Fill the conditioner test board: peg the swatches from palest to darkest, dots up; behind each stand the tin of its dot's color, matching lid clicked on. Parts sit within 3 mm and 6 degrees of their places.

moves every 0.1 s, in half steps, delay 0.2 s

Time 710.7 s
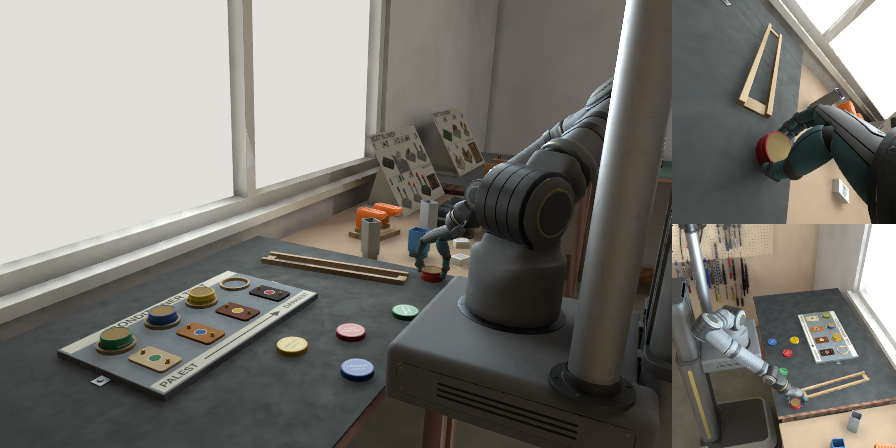C516 R558605530500600500430500571043t513511605i518566606m504567605e614510463

R497478499
R489460497500498500500
R474444495500494500500
R442442488500488500500
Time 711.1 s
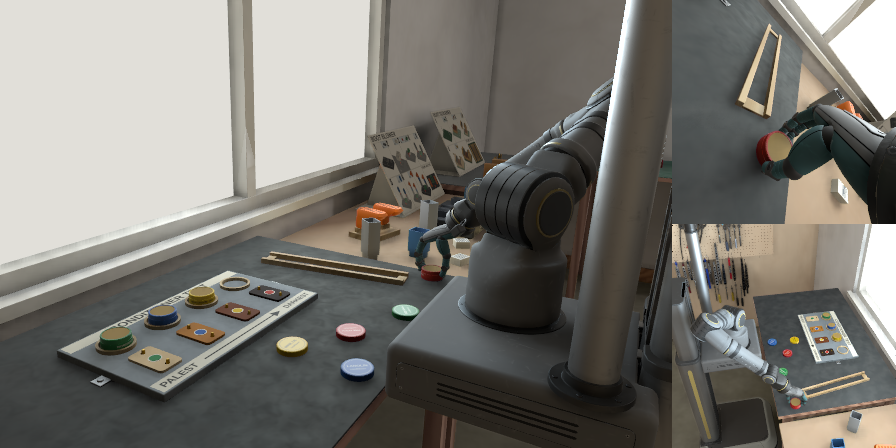C516 R558604530500600500430500571042t513512605i518566605m503567605e614510463

R411450483500482500500
R385468478500478500500
R371482474500476500500
R367494472500476500500
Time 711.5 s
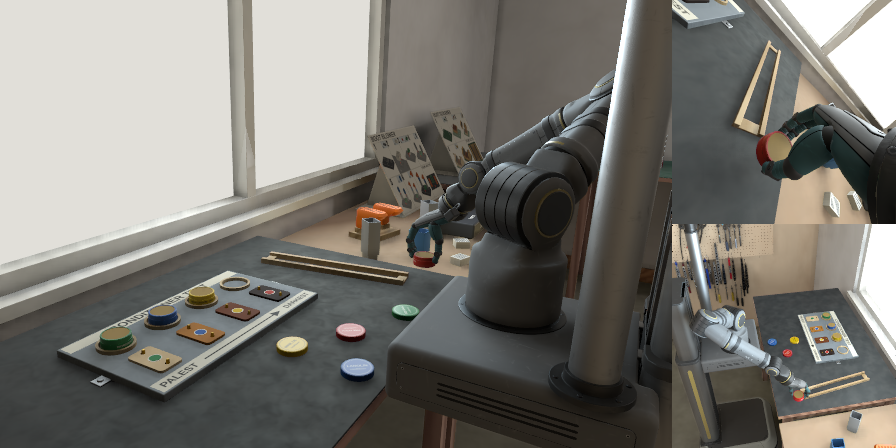C516 R551595529500600500426500567042t512512605i518566605m503566605e613507461

R364498471500476500500
R365500473500476500500e426496556
R367500472500474500500e428504554
R367498472500474500500
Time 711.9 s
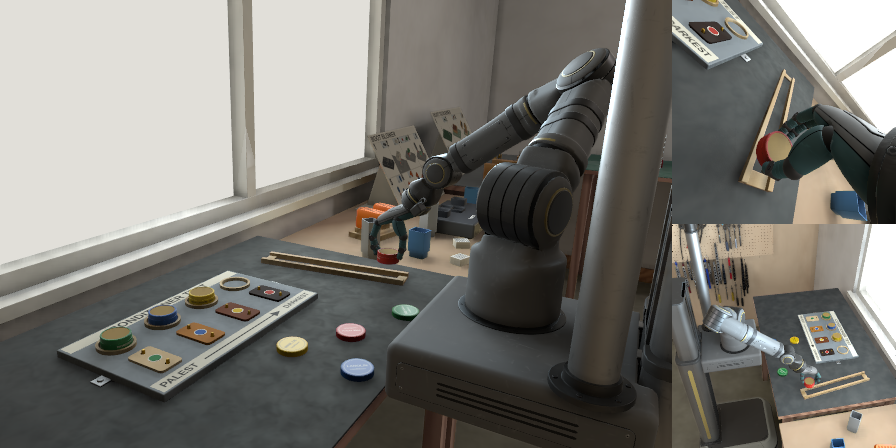C516 R530593524500600500418500557042t512512605i518566605m503566605e602502469

R367498472500474500500
R367500472500474500500t501510499i499493499
R367500472501474502500
R367500472501474502500
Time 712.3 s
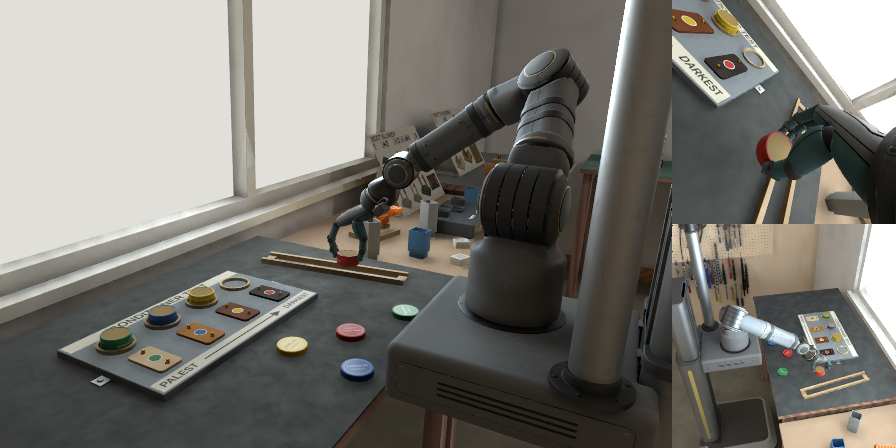C516 R508593520501600500410501544042t512512605i518566605m503566605e589503478

R367498472501476502500
R367500472500476500500
R368500474500476500500
R373502473500476500500
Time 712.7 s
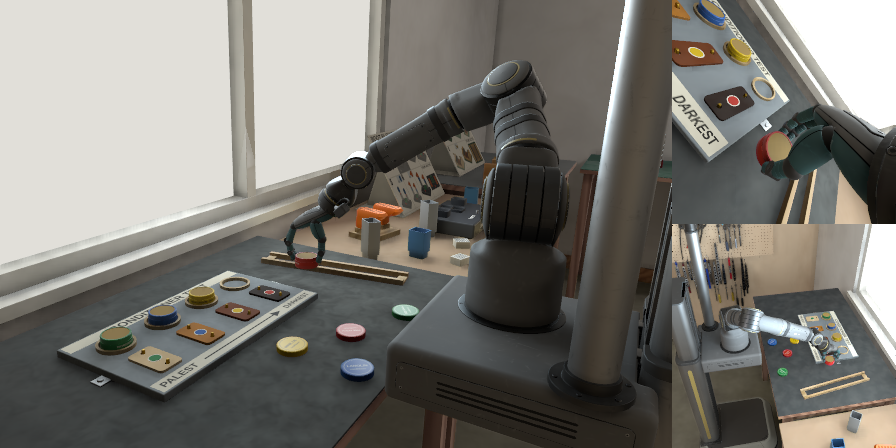C516 R486593515500600500405500530042t513511605i518566605m503566605e576508485

R380504474501476502500
R395512476499480503500t500511499
R413520482499484503500
R442526488501490502500
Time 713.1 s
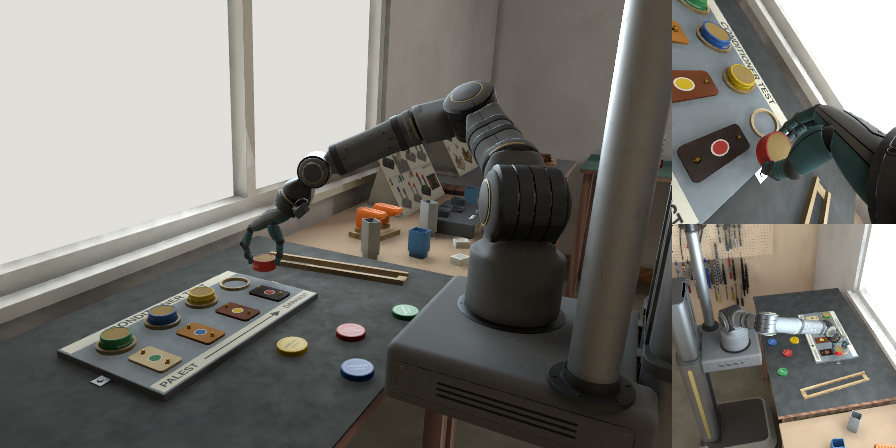C516 R465594511501600500401501517042t513511605i518566605m503566605e561517490

R465526493500494500500
hold
R496508500500498500500
hold
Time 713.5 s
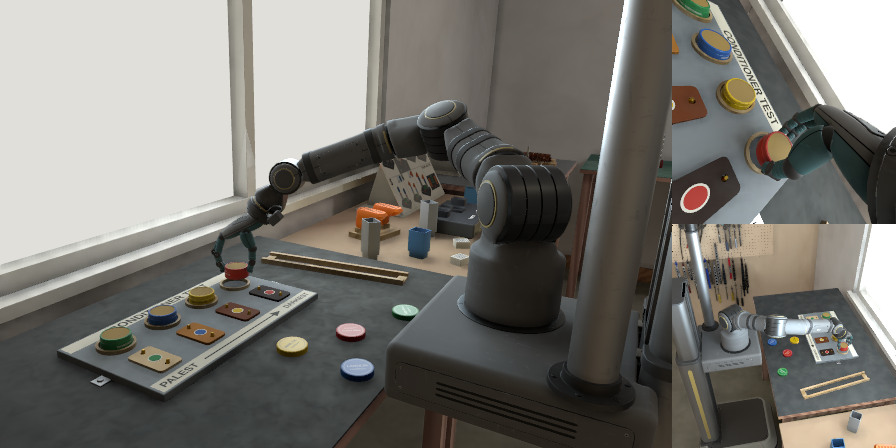C516 R453598508500600500400500510042t513511605i518565605m503566605e552525491

hold
hold
hold
hold
Rt499510499i500494499
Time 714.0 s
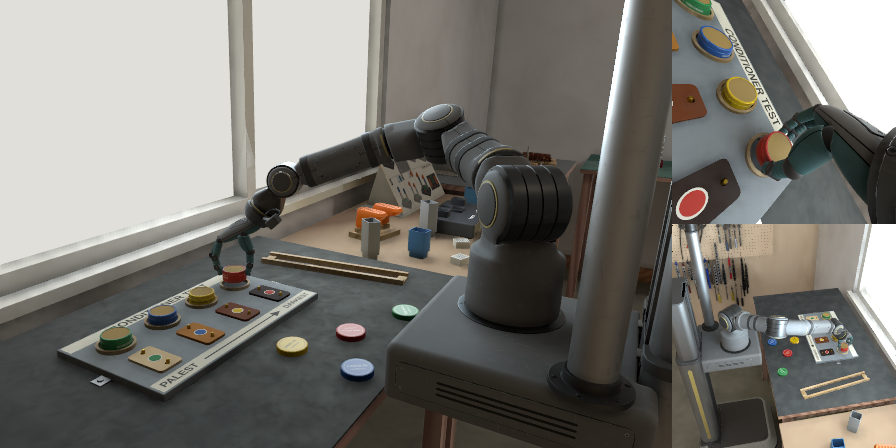C516 R453599508500600500400500509042t513511605i518565605m503566605e551526491

R502498499
hold
hold
Rt501511499m501496499
hold
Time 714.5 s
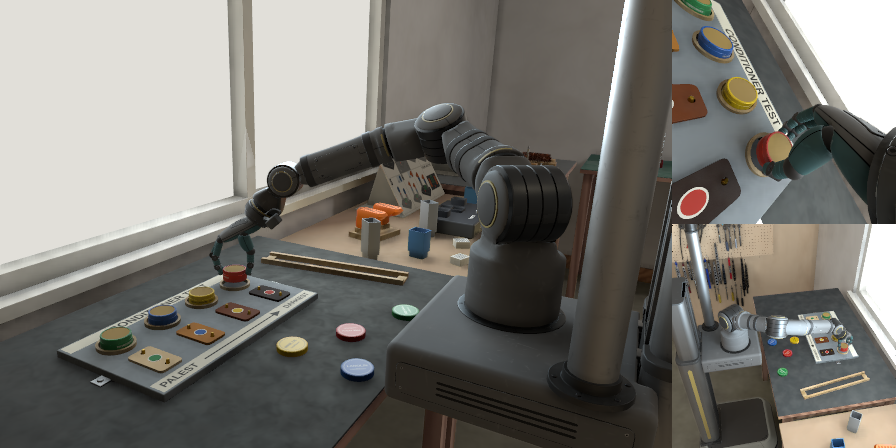C516 R453599508500600500400500509042t511511605i518565605m503566605e551526491

hold
R500504500
R501508497i499493500
R501514497
R499514498t501512498i499493499
R500514500
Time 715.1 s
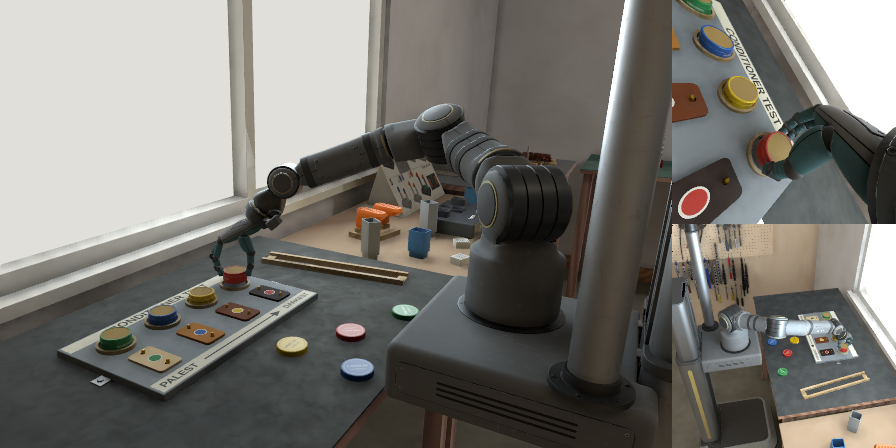C516 R453599508500600500400500509042t512511605i518565606m504566605e551526491

R500512500t502510499i499494499
Rt502509499i499495499
R500504500m500496499
Rt500511499i500494499
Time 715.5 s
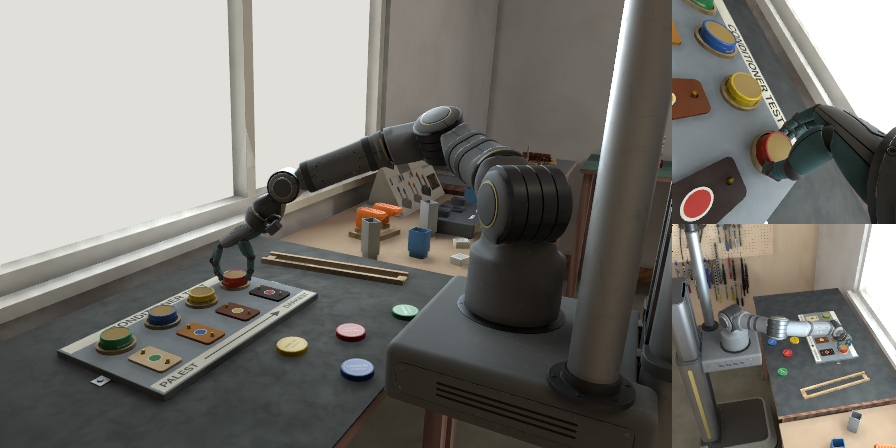C516 R453602508500600500400500509042t512511604i518565605m504566605e550527491

Ri500493499
Rt500512499
hold
Rt500506500i500497500m500498500
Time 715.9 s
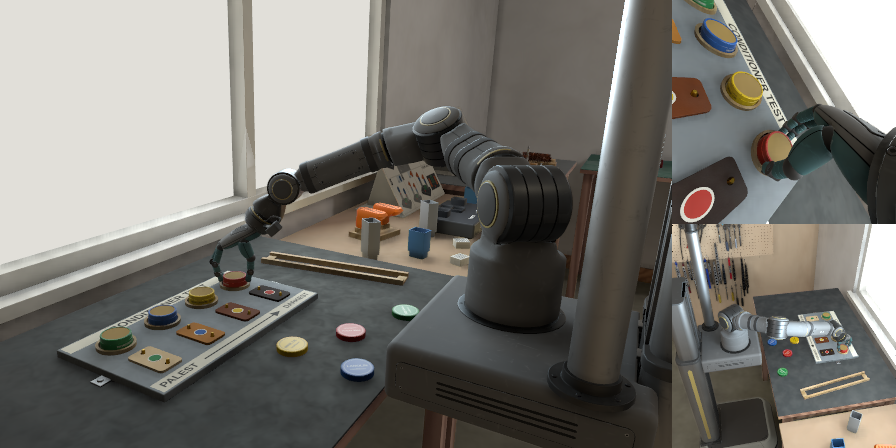C516 R453602508500600500400500509042t513511604i518565605m504566605e550527491

Rt500500499i499500500m500499500
Rt500499500i500501500m500501500
Rt500498500i500502500m500502500
Rt500498500i500502500m500503500
Rt500498500i500503500m500503500
Rt500493500i500509500m500508500
hold
Rm500506500
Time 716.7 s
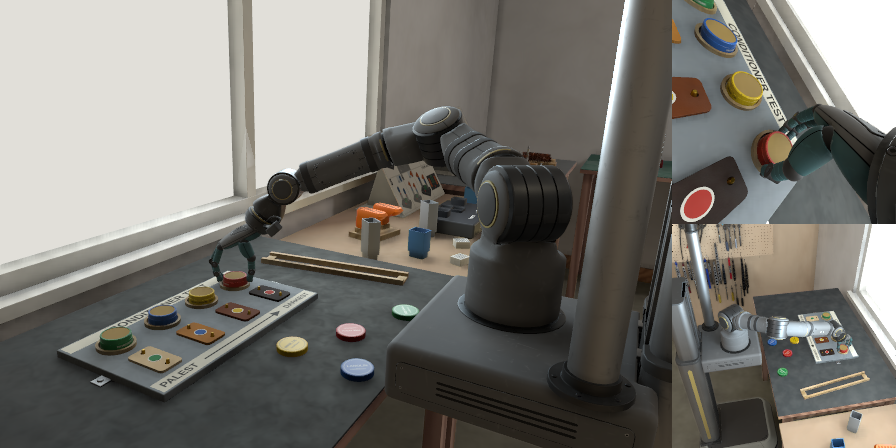C516 R453602508500600500400500509049t512508604i518569605m503570605e550527491

hold
R500494500
R500486500
R510476497500498500500
R530466492500494500500
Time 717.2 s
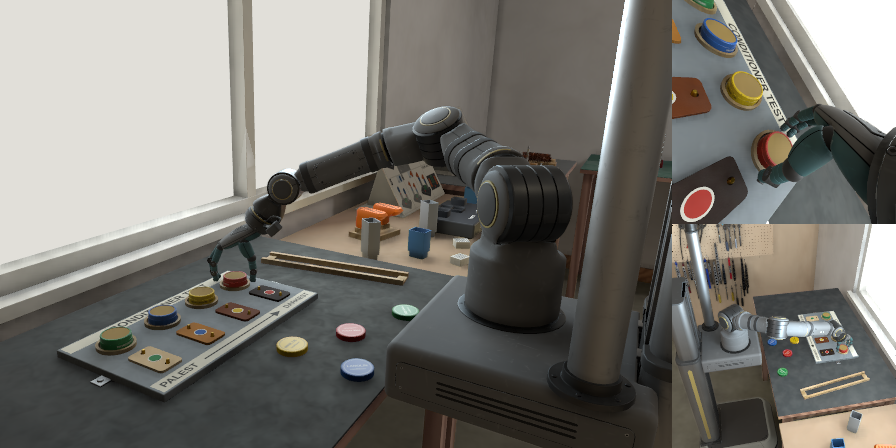C516 R453602508500600500400500509062t512502605i518576605m503577605e550527491

R558466484500488500500
R589474477500482500500
R613486470500478500500
R626494465500476500500
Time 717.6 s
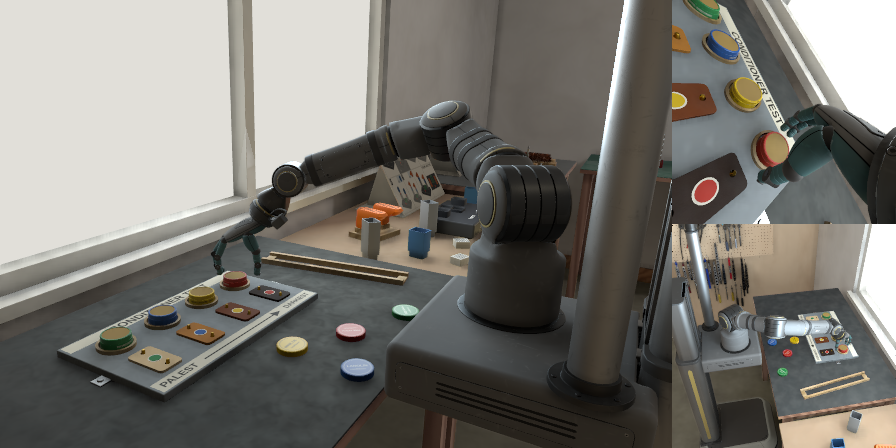C516 R457598506500600500400500506062t512502605i518576605m503577605e555524491

R630496465500474500500
R630498465499472498500
R630500465497472499500e619502474
R629500463497472499500
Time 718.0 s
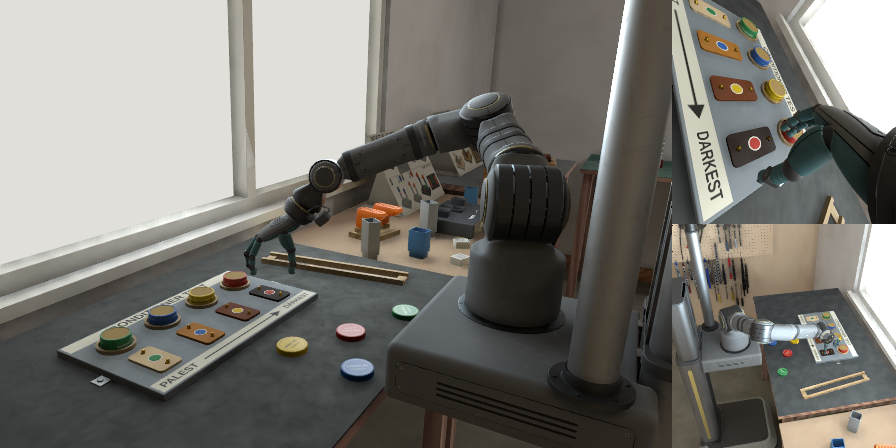C516 R476596502500600501400500493062t512502605i518576605m503577605e573520491

R631500462499474498500e612498454
R629500463499474498500e610500446
R630500465499474498500e602494437
R630500465498472501500e597496428
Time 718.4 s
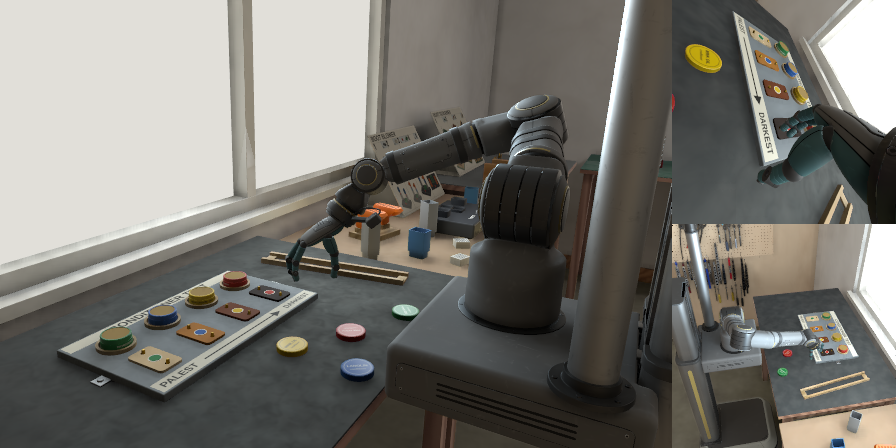C516 R497596496500600500402500478062t512502605i518576605m503577605e593521486

R628502466500472500500e591498423
R624504466499474498500e579492421
R612512469499476498500e564496427
R596520473497480499500
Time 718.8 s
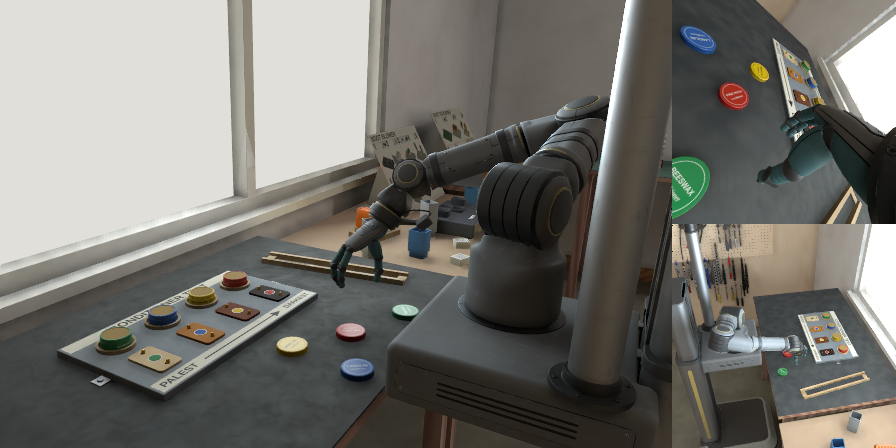C516 R518596490499600501407500464062t512502605i518576605m503577605e609520475

R572528480497484499500
R546528487e517506478
R522524494e503496493
hold
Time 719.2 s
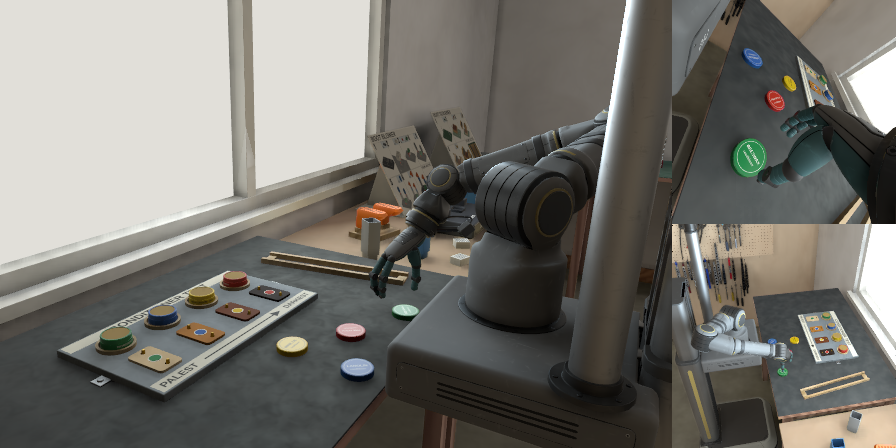C516 R535598485499600500412499453062t512502605i518576605m503577605e619521464

R501506502
hold
hold
hold
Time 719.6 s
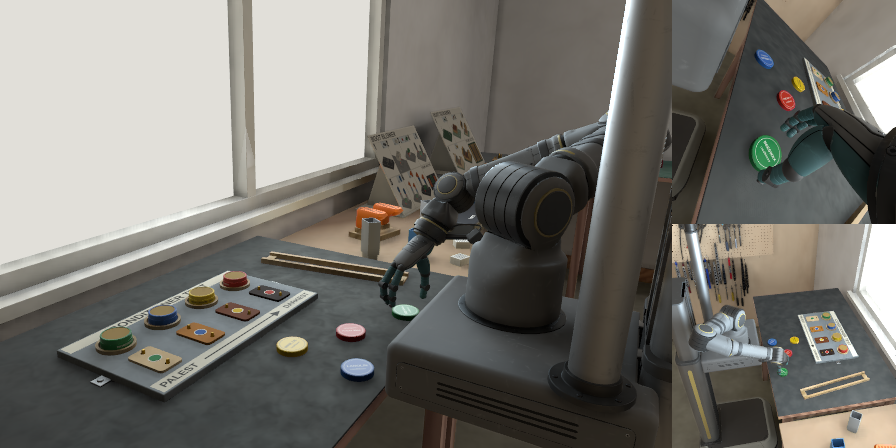C516 R538601484500600500413500451062t512502605i518576605m503577605e620520463

hold
hold
hold
R497500502
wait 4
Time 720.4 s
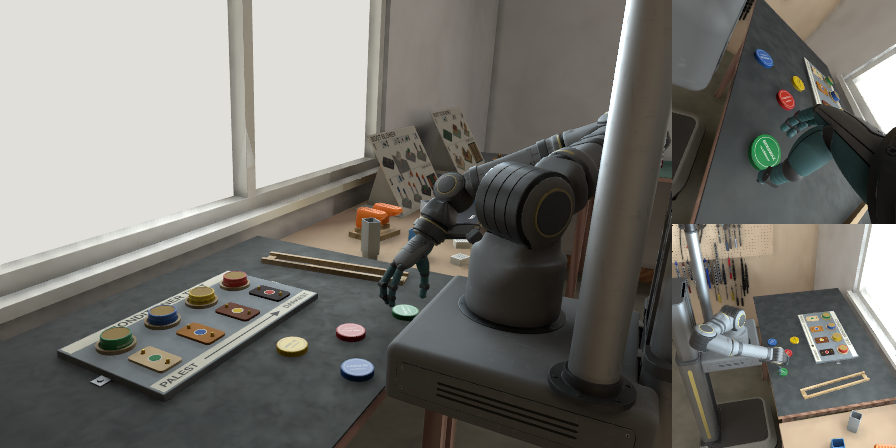C516 R538601485500600500413500452062t512502605i518576605m503577605e619520464

R497506499
R496512498
R496522498
R499530498
R500530500
R500524500
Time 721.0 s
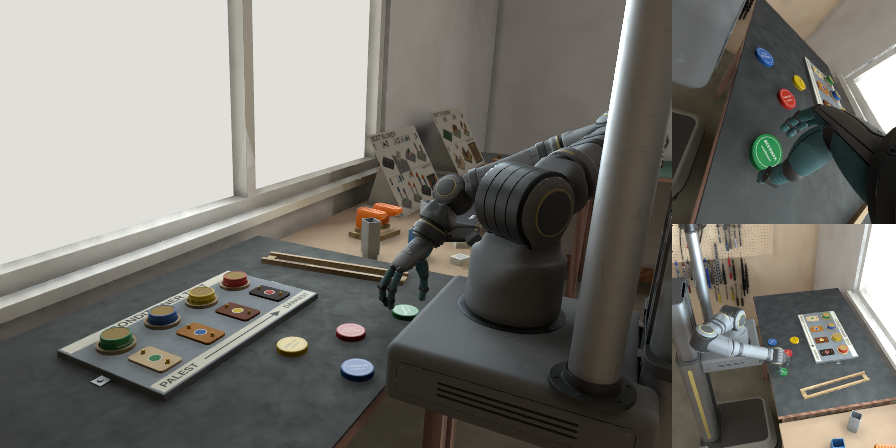C516 R538603484500600500413500452062t512502605i518576605m503577605e619521465

hold
hold
R498502501
hold
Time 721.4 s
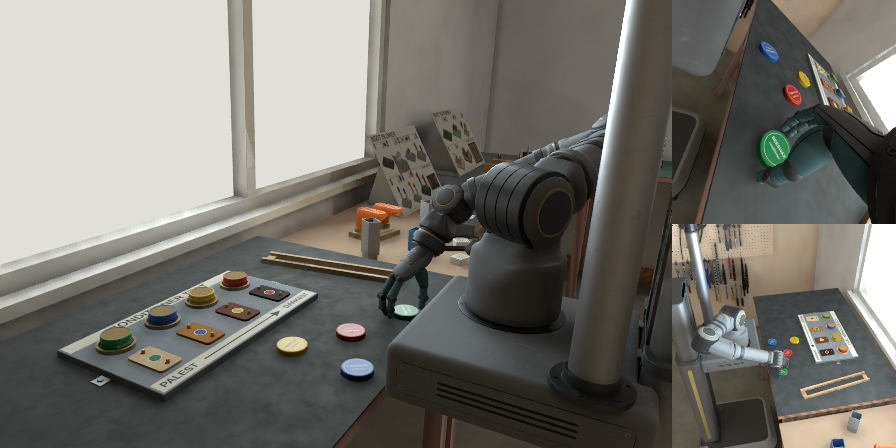C516 R538607484500600500413500452062t512502605i518576605m503577605e619522466

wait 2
Rt500505500i500495500m500495500
hold
Ri500495500m500495500
Rt500504500i500495500m500495500
Rt500504500m500495500
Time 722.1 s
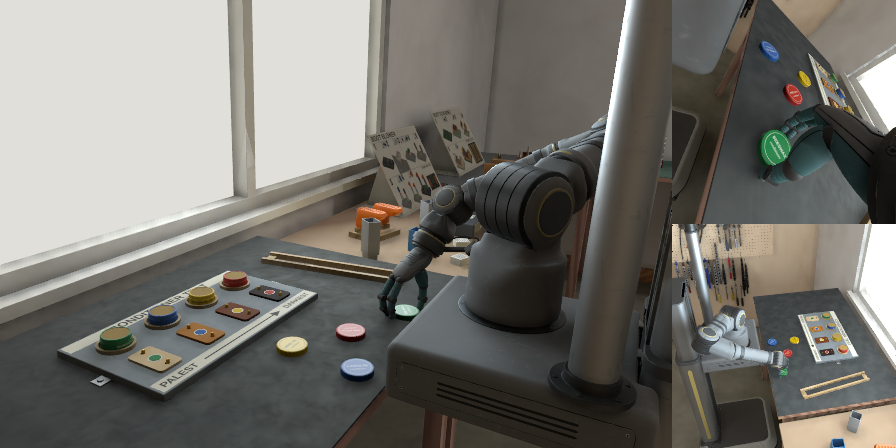C516 R538607484500600500413500451054t512506605i518572605m503573605e619523466

Rt500504500
Rm500500499
Rt501506500i500496500m500500499
R498494501
R498484501t501507500i500494500m500498500
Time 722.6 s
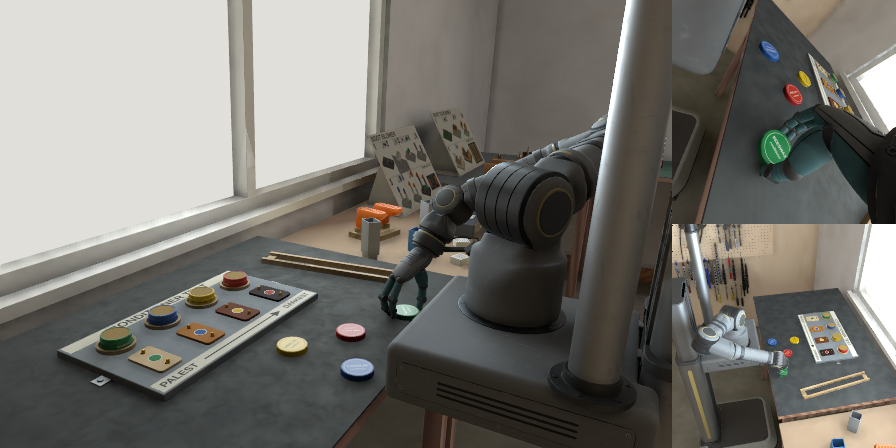C516 R538608484500600500413500452049t512508605i518569605m503569605e619523466

R495464499m500497500
R486440496
R462426487
R429426479500502500500t500507499
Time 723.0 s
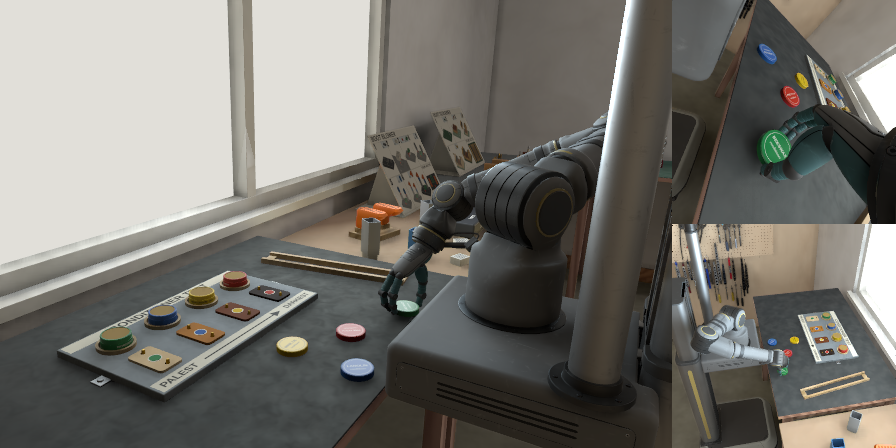C516 R538604484500600500413500451047t513509605i518568606m503569605e619522465

R398444465500504500500
R376466460500506500500
R367484456500506500500
R361494454500506500500
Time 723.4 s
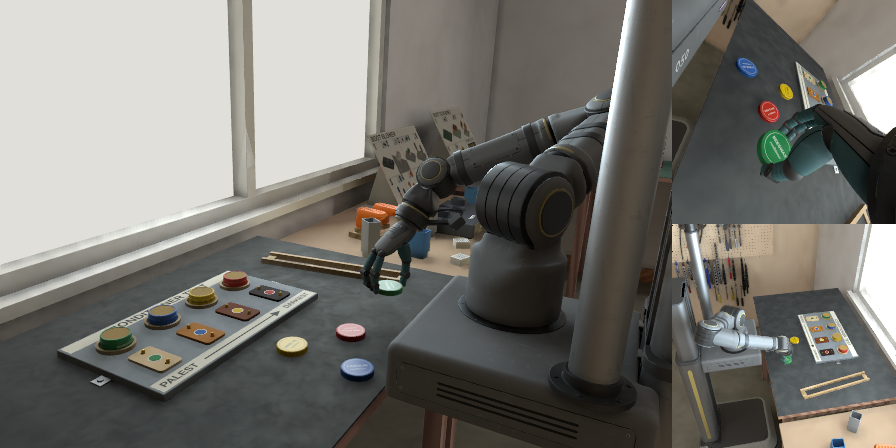C516 R526593480500600500412500453047t513509604i518568606m503569605e615515467

R361500454499508503500
R360500455499508503500
R360500455499508503500
R360500455501506502500
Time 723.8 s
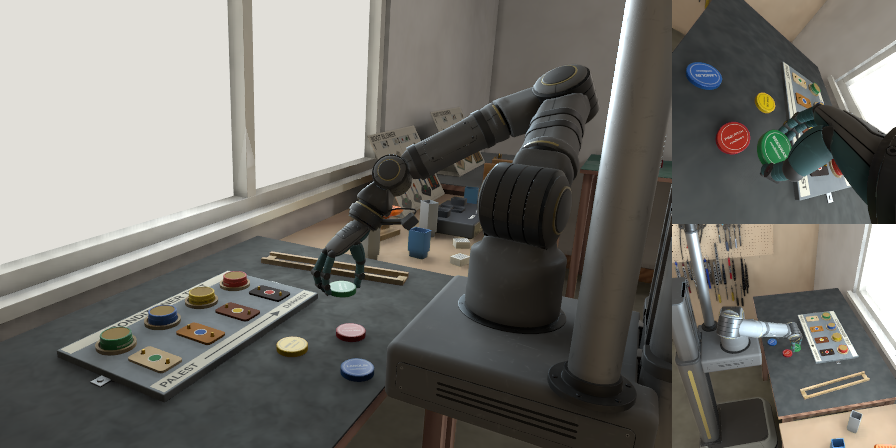C516 R504592473501600500410501456047t513509604i518568606m503569605e597508478

R360500455501506502500
R360500455501506502500
R360500455501508502500
R360500455501508502500
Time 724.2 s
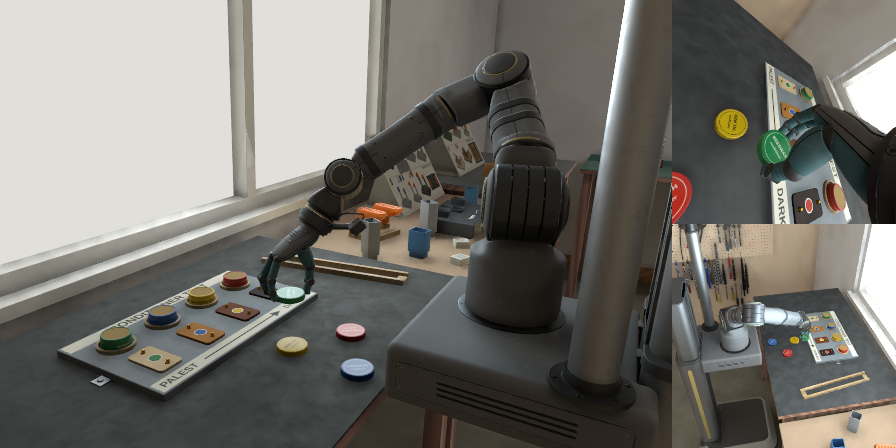C516 R482592466501600500409500459047t513509604i518568606m503569605e573504483

R361500454501508502500
R362500456501508502500
R362500456
R361500457501506502500
